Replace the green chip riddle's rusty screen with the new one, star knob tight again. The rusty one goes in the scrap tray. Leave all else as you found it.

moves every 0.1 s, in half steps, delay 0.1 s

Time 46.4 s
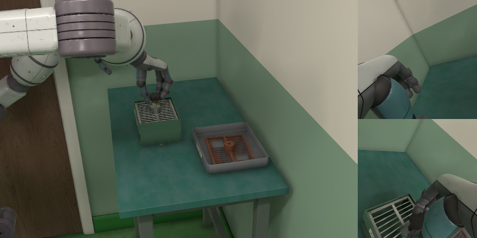C529 R469666588500600500573500568032t522530653i531583655m506583655e449569462 L430660646532594512429532438050t521477653i530406655m505407654e306691633

R501510502
hold
R500506500
hold
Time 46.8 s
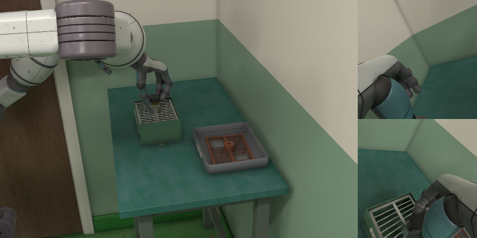C529 R469667588500600500573500568032t522530653i531583655m506583655e449570462 L430659646532594512429532438050t521477653i530406655m505407654e306691633

hold
R502506499
hold
R503504501
hold
R501506502
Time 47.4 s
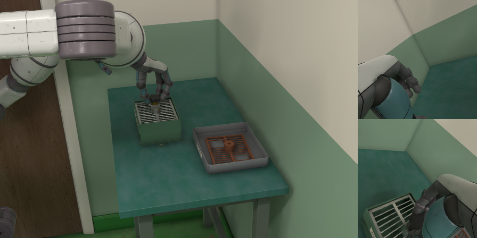C529 R469667588500600500573500568032t522530653i531583655m506583654e449570462 L430659646532594512429532438050t521477653i530406655m505407654e306691633

Rt502531490
R498504501
R499504498
hold
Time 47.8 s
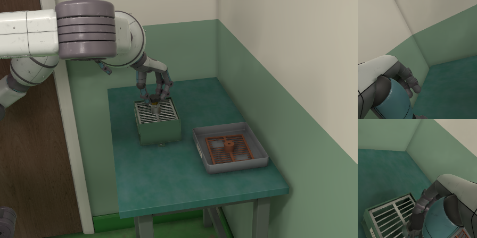C529 R469667588500600500573500568032t521530653i531583655m506583655e449570462 L430659646532594512429532438050t521477653i530406655m505407654e306691633

R501504497
hold
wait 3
R504506499
R504506500
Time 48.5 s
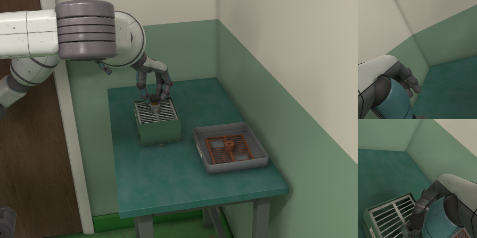C529 R469667588500600500573500568032t521530653i531583655m506583655e449571462 L430659646532594512429532438050t521477653i530406655m505407654e306691633

R503504501
R499504503
R497502503
R494500502
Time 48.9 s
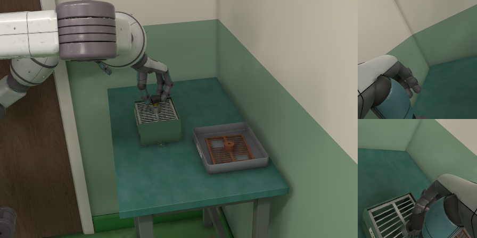C529 R469668588500600500573500568032t521530653i531583655m506583655e449571462 L430660646532594512429532438050t521477653i530406655m505407654e306691633

R494498500
R495498498t504530491i498480493m500488496
R496498495
hold
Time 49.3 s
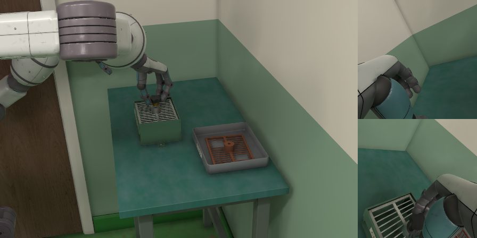C529 R469668588500600500573500568032t520531653i530583655m505584655e449571462 L430660646532594512429532438050t521477653i530406655m505407654e306691633

R499500496
hold
hold
R499500496
